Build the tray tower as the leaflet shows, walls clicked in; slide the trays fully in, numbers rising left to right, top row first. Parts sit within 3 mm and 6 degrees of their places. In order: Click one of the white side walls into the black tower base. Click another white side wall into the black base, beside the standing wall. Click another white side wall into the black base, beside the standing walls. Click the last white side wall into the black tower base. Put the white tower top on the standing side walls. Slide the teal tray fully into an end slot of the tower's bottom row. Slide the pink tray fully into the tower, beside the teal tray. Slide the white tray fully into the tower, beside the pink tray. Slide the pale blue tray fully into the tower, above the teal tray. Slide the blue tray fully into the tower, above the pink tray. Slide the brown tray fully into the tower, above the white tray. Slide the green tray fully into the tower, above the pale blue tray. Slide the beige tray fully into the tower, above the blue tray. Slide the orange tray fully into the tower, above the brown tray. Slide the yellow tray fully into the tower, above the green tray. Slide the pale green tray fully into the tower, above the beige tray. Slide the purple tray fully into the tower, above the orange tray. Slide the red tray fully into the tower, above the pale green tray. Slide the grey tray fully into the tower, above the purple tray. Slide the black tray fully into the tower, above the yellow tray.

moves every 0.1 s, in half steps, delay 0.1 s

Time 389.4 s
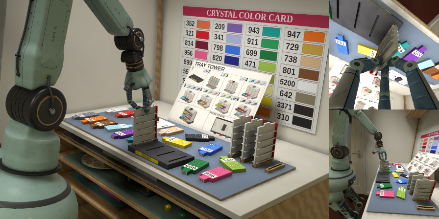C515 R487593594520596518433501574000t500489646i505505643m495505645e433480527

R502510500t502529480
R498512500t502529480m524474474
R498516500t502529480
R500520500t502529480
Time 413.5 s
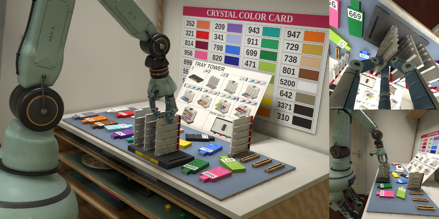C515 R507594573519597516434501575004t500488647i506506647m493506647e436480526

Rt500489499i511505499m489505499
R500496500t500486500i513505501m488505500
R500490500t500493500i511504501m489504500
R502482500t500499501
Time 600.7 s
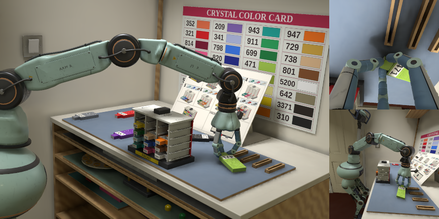C515 R556622574500600501536501407014t500491642i516505645m482506645e472539569

R460420452500472500500i474492484
R450410437500464500500
R443408430500460500500
R439406425500458500500
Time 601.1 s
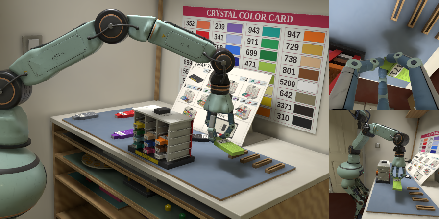C515 R547604563501600502556501417014t500491642i516505645m482506645e463521564

R437406425500458500500
R435410429500458500500
R430416432500454500500
R419436441500448498500
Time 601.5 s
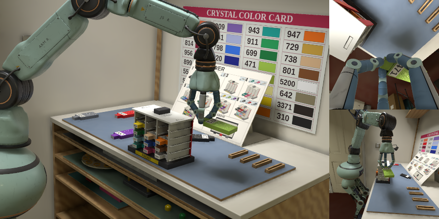C515 R533584548502600503580500439014t500491642i516505645m482506645e449503559

R404460451498440498500i474492484m527492485
R386482465498432498500
R376500475498428498500
R369512481498424498500
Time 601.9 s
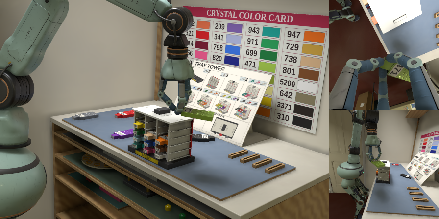C515 R511577539504600505598497482013t500491641i516505645m482506645e430490558

R369518484499422496500
R383528500499424496500
R399542519499428496500
R422560540499432496500
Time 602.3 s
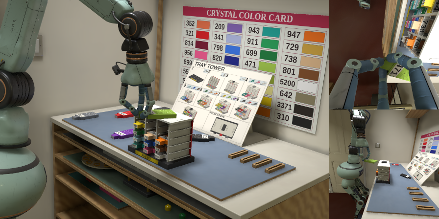C515 R484582538506600507592492538013t500491641i516505645m482506645e409481562

R444572553499440496500
R467568548499456496500t500508496i473493484m527492484
R483556536501472496500
R493538519500486498500
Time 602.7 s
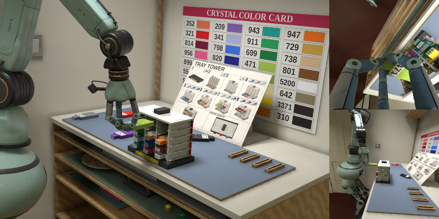C515 R473596548507599508570489570013t500491641i516505645m482507645e403480565

R499522508t500507496
R502510502
hold
hold
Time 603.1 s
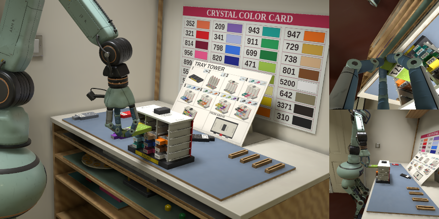C515 R473601550507599508567489573013t500491642i516505645m482507645e406480564

hold
R502500500502502500500
R506502503502504500500
R508504503502506502500
R510504503
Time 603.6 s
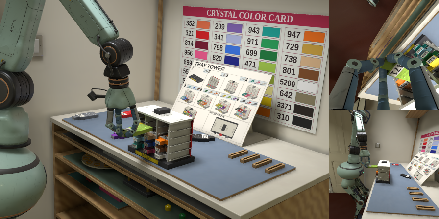C515 R474601550507599509569489571013t500491642i516505645m482507645e407481564

R510502501500502500500i472494483
R510500501
R512500502m528492483
R512500502t500506497
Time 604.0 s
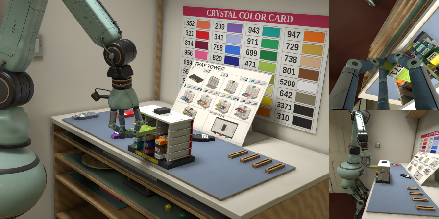C515 R476601550507599509570489570013t500492641i516505645m482507645e409481564

R507498505500502500500
R501498510500504500500i473494484
R499500508
Ri472494483
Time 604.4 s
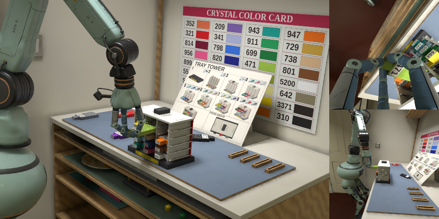C515 R477601552507599509571489569013t500491642i516505645m482507645e410481564

hold
hold
R501500506500502498500
R504500513500504498500
R509500521500504500500
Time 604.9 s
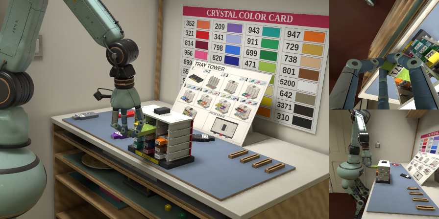C515 R477601552507599509572489569013t500491642i516505645m482507645e409481564

R516500528500506498500
R526502534
R530502534503502496500
R527502528
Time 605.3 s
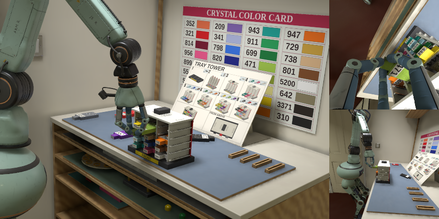C515 R481601558508599508574488566013t500491642i516506645m482507645e411482565

R518502519i472494483
R509500509
R504500503t500505498m528492484
R500500500
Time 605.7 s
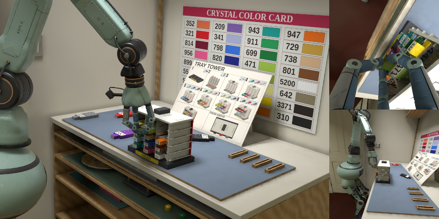C515 R485602562510599509574487566013t500491642i516506645m482507645e413483566

Rm528492483
R500500500t500504498i480492488m522494488
R504500503t500501499i492498497m508498497
R505500505t500499500i501501500m499501500
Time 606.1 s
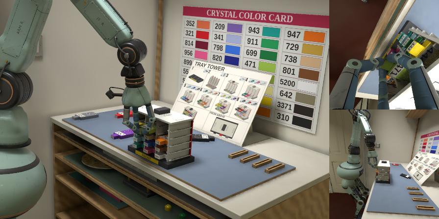C515 R485602562510599509574487566014t500491642i516505645m482506645e414483566

R505500505t500497500i502502500m498502500
R505500505t500495501i504503500m496502500
R503500504t500488502i505505500m495505500
Rt500488503i505506501m496506501
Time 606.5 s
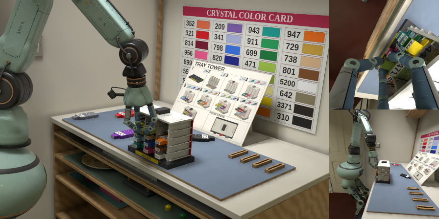C515 R487602563510599509574487566022t500487643i519508645m478508646e414483566

R493500489502500498500t500490503i503504501m499504501
R483502478503500496500
R479504473503500496500t500497501i500501500m501500500
R481502473503500496500i500501500
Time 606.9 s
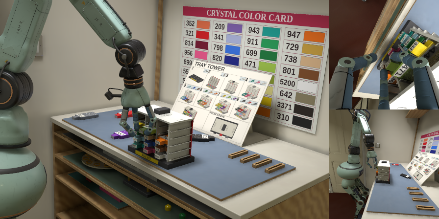C515 R484602561511599511574484566036t500475646i523512646m476513647e413482565

R488500484
R497500496
R500500500500500500500
hold
hold
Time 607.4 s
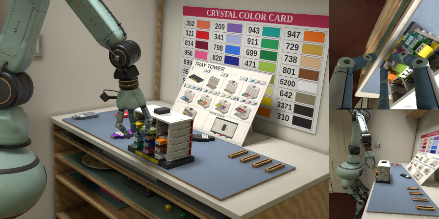C515 R483602558513598512574483565037t500474646i523513646m477513646e411482565

R510500489502500498500
R519500482
R523500493
R525500507
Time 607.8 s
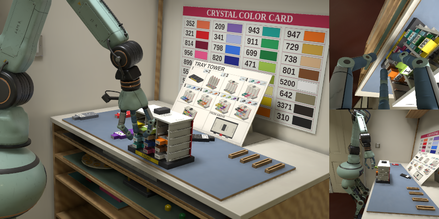C515 R485602556514598513574481565037t500474646i523513646m477513646e413482564

R522500517
R520500517
R514500514
R511500508
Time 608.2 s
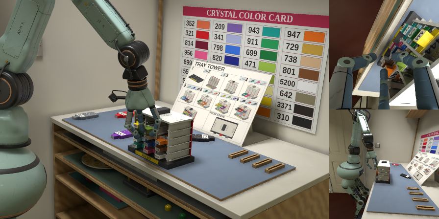C515 R490602559513598513574482565037t500474646i523513646m477513646e416483564

hold
hold
R500500502
hold
R500500500i500502500
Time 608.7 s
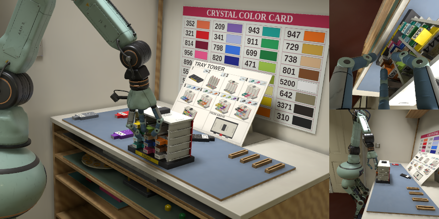C515 R491602559514598513574481565036t500474646i523512646m477513646e417484564

R494500497i500503501
R482498500500502500500
R462500511500506502500
R444504527497510506500i500499500
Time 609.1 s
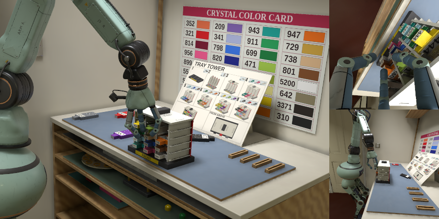C515 R489602559514598513574481565037t500474646i523514647m477513646e415483564

R431512551497520510500
R423522575496530512500
R425532593496538512500
R434538604496538512500
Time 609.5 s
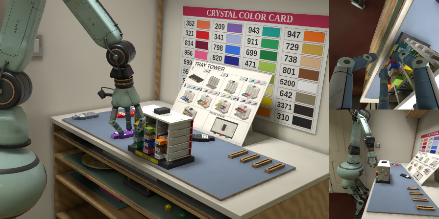C515 R475605570509599508584487553037t500474646i523514647m477513646e407481567

R446534614495520509500
R458530617495496507500
R468526621497474508500
R476522616497458506500
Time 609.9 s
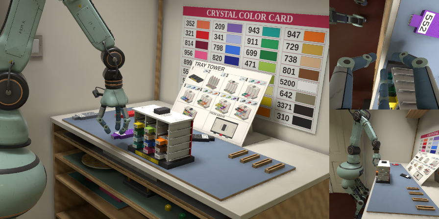C515 R462612593504600502591495541037t500474646i523513647m477513646e408482573

R483522595497460504500
R489526569499470504500
R495524540502482502500
R498518516
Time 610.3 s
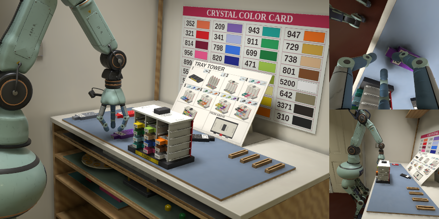C515 R458617614501600499577500564037t500474646i523513647m477513646e414486582

R499508504502498500500
hold
hold
R498508498
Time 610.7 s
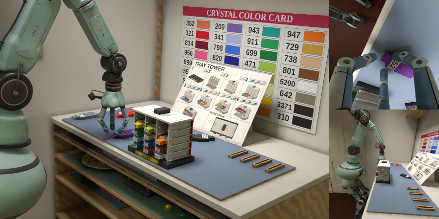C515 R458620616500600500575500566037t500474646i523513647m477513646e416487584

R499514496500498500500
R499522494
R499526496500498500500
R496524497
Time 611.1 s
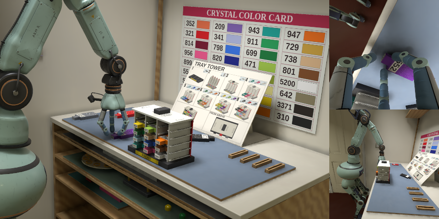C515 R458622615500600500574500567037t500474646i523513647m477513646e418488585

R498516500
hold
hold
R504502501t500505500i495497500m505498500
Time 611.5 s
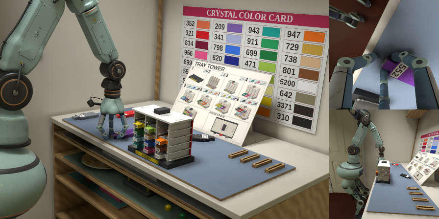C515 R457626615500600500574500567037t500474646i523513646m477513646e420489586

R508502501t500511500i490494500m510495500
R508502503t500511500i489495500m510495500
Rt500503500i495499499m503499499
Rt500505497i486495494m510495495
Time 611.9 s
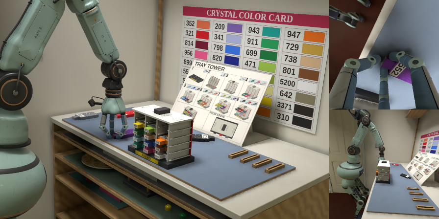C515 R458625615500600501574499567022t500484646i520508648m483509647e420489586

Rt500512493i477490487m520490488
Rt500517490i472487482m526486483
Rt500512493
Rm525490484
Ri474491484
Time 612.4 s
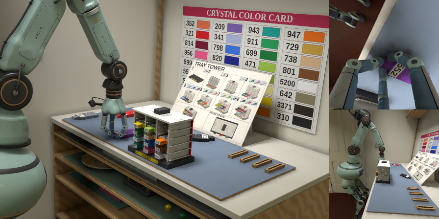C515 R458626615500600500574500567014t500490642i518505645m484505645e420490587

hold
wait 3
R500494500
R500486498
R497474492500498500500
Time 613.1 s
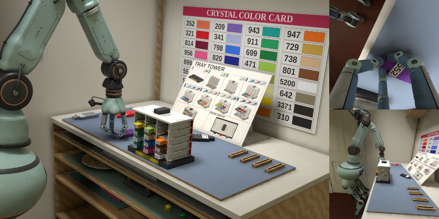C515 R458625615500600500574500567014t500490642i518505645m484505645e420489587

R495464479500496500500
R488456456500490500500
R483452431502486500500t500509495i473492484m526491484
R476450408502482498500
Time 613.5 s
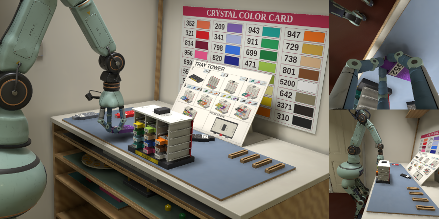C515 R456617608500600501570499571014t500491642i518505645m484505645e414485581

R472450391500480498500
R477456386500484498500
R486460381500492498500
R500466381500506498500
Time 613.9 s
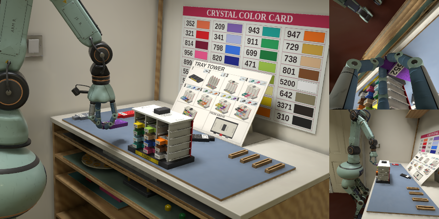C515 R451607585502600504561496579014t500491642i518505645m484505645e396479568

R510472378500518500500
R520478378500528500500
R527482376500534500500
R530482379500534500500
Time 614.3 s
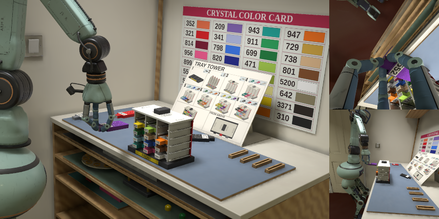C515 R454601559503600506572493569014t500491642i518505645m484505645e388478567

R537482388500528500500
R552484412
R570488443498498498500
R586494477499482496500i472493484m527492484
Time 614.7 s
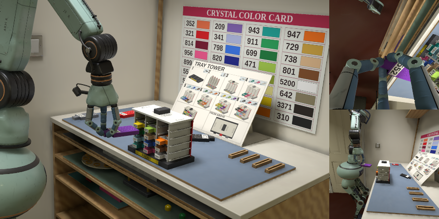C515 R463597538505600507582492557014t500491642i518505645m484505645e398479565

R590502504499472494500
R575510514499474494500
R553516513501482496500
R529518508501490496500
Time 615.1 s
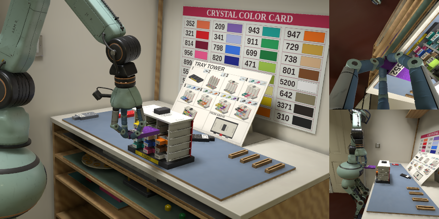C515 R480598538506599508570490571013t500491642i518505645m484506645e412482561

R512516504
hold
hold
R500500500
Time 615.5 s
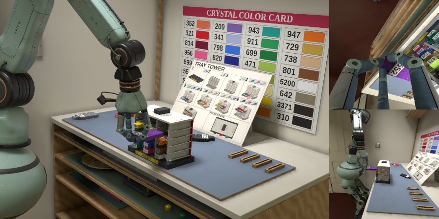C515 R483600539507599509568489573013t500491642i518505645m484506645e416483560

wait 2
R504502503
R508504503t500508496m528492483
R510504503
R512502504
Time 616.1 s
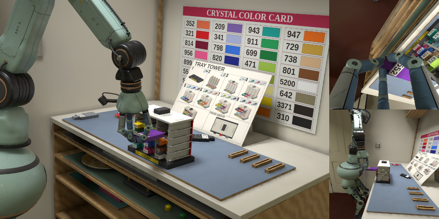C515 R484601539507599509568489572013t500491642i518505645m484506645e416483560

R512500502i471493483
R512498502
R512498502t500507496
R510500501500502498500
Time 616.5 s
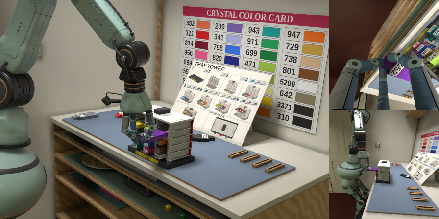C515 R486601539507599509568489573013t500491642i518505645m484506645e418484559

R505500505500504498500
R501500510500504500500i471494484
hold
hold
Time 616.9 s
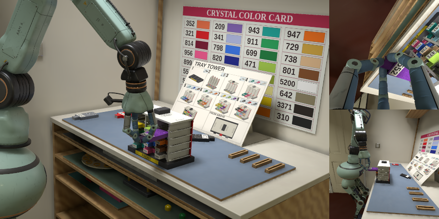C515 R487601541508599508569489571014t500491642i518505645m484506645e419484560

Ri471493483
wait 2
R501500506500502500500
R502500512500506500500
R507500521502508500500t500506497i470494483
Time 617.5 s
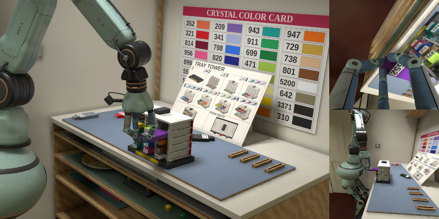C515 R487601542508599508570489570014t500491642i518505645m484506645e418484560

R514500528502510500500
R522502533502508498500
R530502534i471494483m528492483
R527502528502502498500
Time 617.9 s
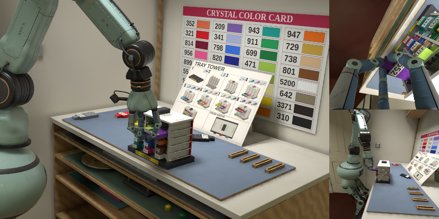C515 R491602548509599509574488566014t500491642i518506645m484506645e420485561

R520502519502500498500
R511500510
R504500503502500498500
hold
